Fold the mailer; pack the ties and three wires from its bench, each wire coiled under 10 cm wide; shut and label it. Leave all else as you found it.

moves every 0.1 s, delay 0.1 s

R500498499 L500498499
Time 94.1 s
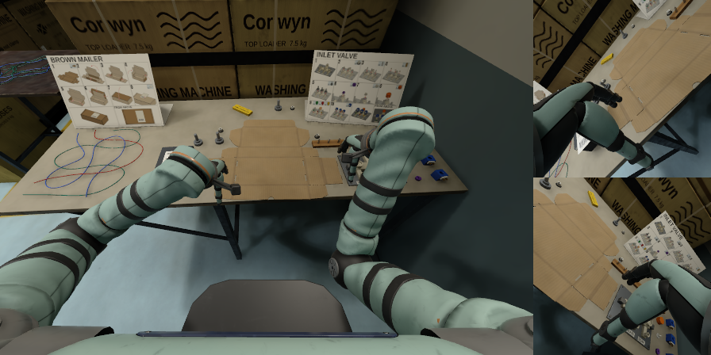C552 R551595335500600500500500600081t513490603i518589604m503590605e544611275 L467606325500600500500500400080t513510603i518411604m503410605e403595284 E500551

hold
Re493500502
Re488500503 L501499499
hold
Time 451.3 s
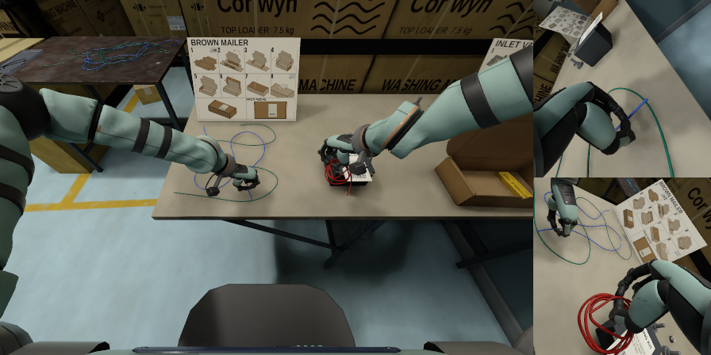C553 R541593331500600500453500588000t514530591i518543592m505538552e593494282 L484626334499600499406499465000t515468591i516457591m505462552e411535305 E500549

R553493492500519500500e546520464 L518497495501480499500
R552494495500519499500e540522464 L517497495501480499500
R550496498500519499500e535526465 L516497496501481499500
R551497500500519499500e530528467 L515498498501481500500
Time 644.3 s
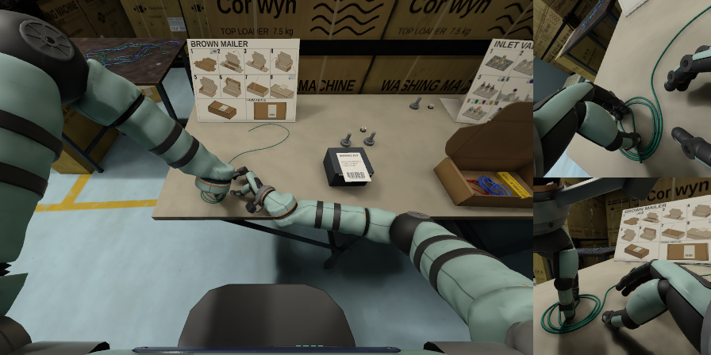C553 R471626339418555517498468595036t513515605i518563605m504564605e576598287 L454627334500600500578500437030t512483605i518440606m503440605e432522308 E500549

L500477500500453500500t500499500i500501500m501500500
L501477502500450500500t500501500i500498500m500500501
L502481505500446501500i500495501
L503483506499444501500
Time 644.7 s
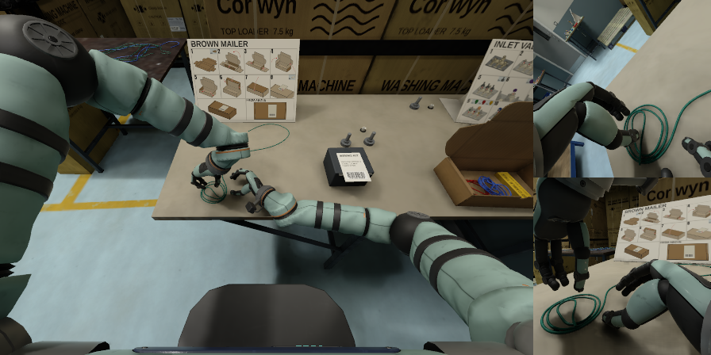C553 R471626339418555517498468595035t513515605i518563605m504564605e576598287 L454619335500600501600500507025t513479604i518442605m504440605e434523309 E500549

L504484506500443500500
Rt497499500 L503485506500444500500
L502485506500444499500
L502486505500444499500
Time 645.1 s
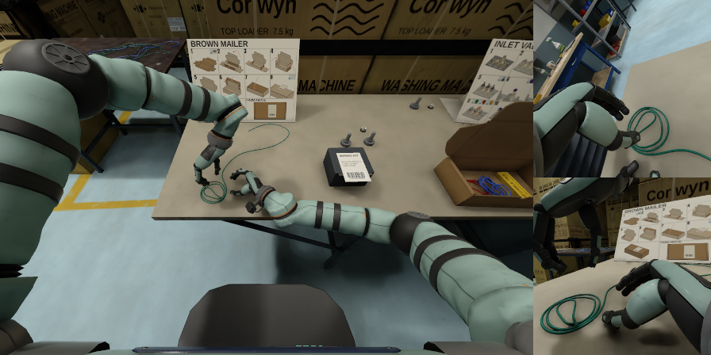C553 R471626339418555517498468595036t513515605i518563605m504564605e576598287 L456613338500600500560500580028t513481604i517441605m503440606e433528310 E500549

L501489504500444500500
L500493502500444500500
L499497500500444500500
L499499499500444499500
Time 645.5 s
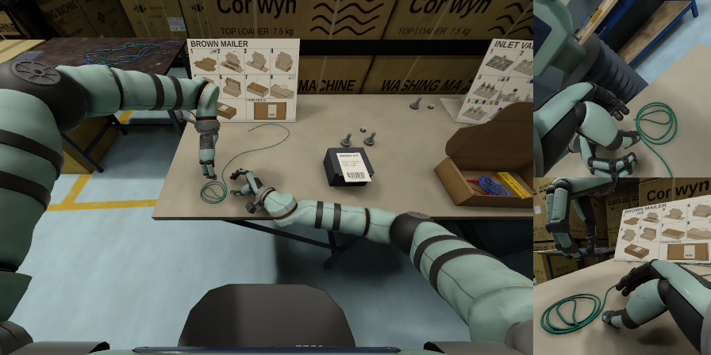C553 R471626339418555517498468595035t513515605i518563605m504564605e576598287 L457609340499600500478500598028t513481604i517441605m503440606e422534309 E500549

L499499498501445499500
L499498498500463499500
L500498498500485499500
hold
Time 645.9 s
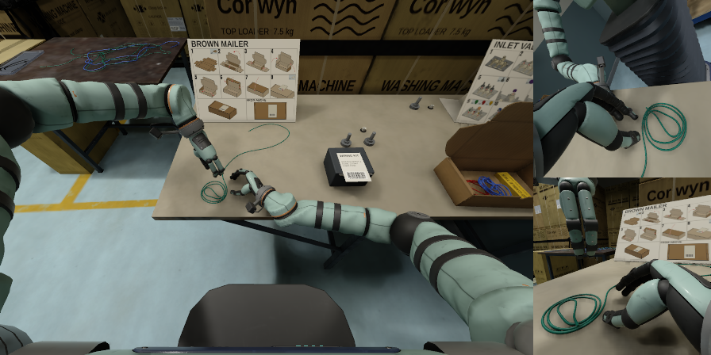C553 R471626339418555517498468595035t512516605i518563605m504564605e577598287 L457609340500600500423500564028t513481604i517441605m503440606e405536303 E500549

Rt498498499
L500500499500500500500t500498500i500502500m500502500
L499505498501484500500t500495500i500505500m500506500
L498511496501465500500i500505500
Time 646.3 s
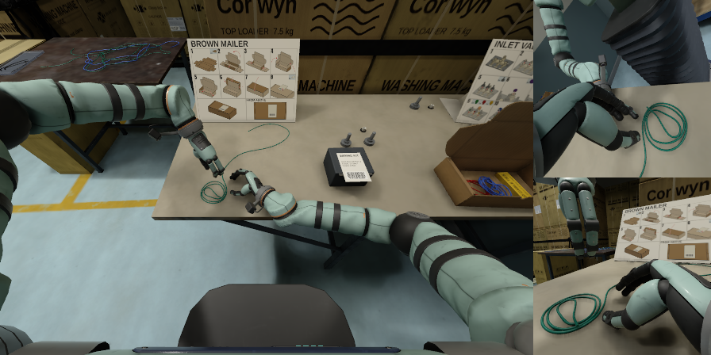C553 R471627339418555517498468595036t513515604i518563605m504564605e576598287 L457609339500600500421500561026t513480604i517441605m503441606e403536302 E500549

Rt497499500 L497513495500455500500t500496500i500505500m500505500
L497514495500451500500t500499500i500502500m500501500
Rt497499501 L498514495501451499500t501491498i500507498m500504498
L499514495501452499500t500498500i500501500m500501500
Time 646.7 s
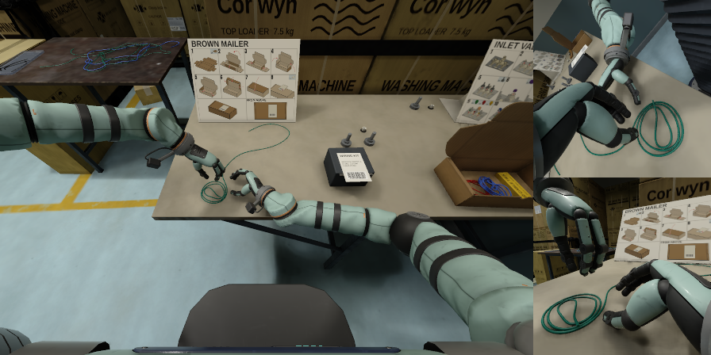C553 R471627339418555517498468595035t512515604i518563605m504564605e577598287 L456616338499600500400499497017t513476604i517447605m503446606e392536294 E500549

L500511495501460499500t500495499i500505499m500503499
L502508495500470499500t499503501i500498501m500499501
Rt498498500 L501506496500474499500t500502500e551458520
L499504498501475500500t500502501e543472515
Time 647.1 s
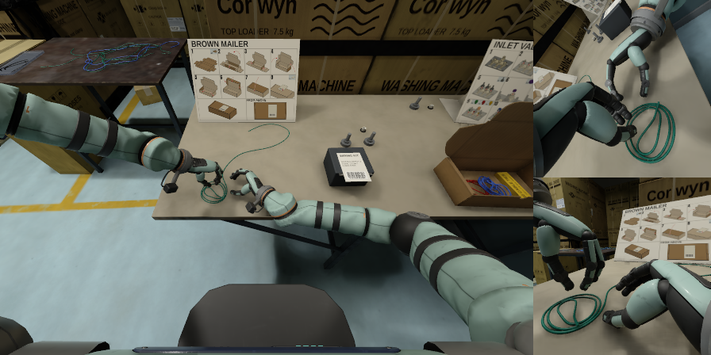C553 R471626339418555517498468595035t512516605i518563605m504564605e577598287 L456621336501600499416500445011t513473604i517450605m503448605e398523295 E500549

L497503500501472501500e527487509
L498503498500469501500e518496507
L498504497500469501500e514502507
L500510497500481501500e505513507
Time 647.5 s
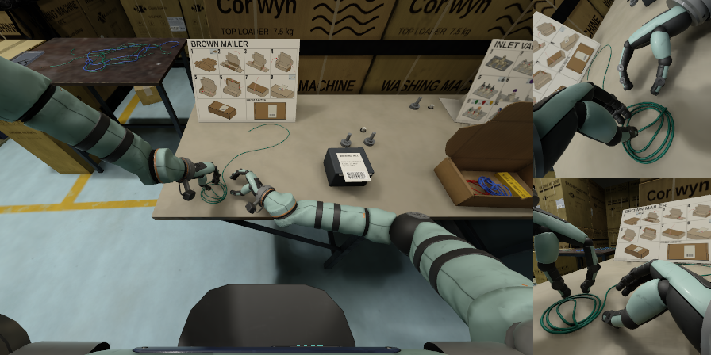C553 R471627339418555517498468595035t513515605i518563605m504564605e576598287 L455623336501600500448501415014t513474605i517448605m503447606e410515300 E500549

L501515498500498501500t500502500i500497500m500498500e491521504
Rt497498500 L502510499500523500500t500508500i500492500m500492500e476520496
L502502498500544499500t500513500i500487500m500487500
L500500497500554500500t500513500i500488500m500490500
